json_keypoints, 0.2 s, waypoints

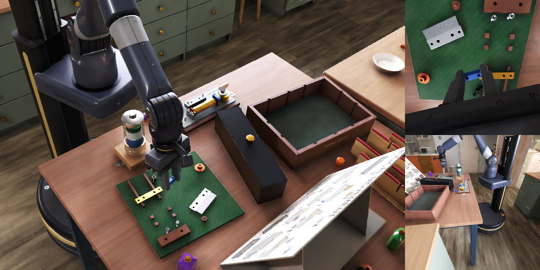R 532 -267 912, 10 -3 -99, -15 -99 2, 29. Base. Camera 885 -810 1745, -31 62 -72, 87 50 5
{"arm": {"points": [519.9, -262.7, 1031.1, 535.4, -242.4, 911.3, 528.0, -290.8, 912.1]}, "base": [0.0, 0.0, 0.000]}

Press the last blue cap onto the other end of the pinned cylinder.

{"arm": {"points": [510.0, -234.1, 1036.3, 533.6, -231.2, 918.2, 532.9, -251.1, 919.3]}, "base": [-0.2, -0.1, 0.000]}
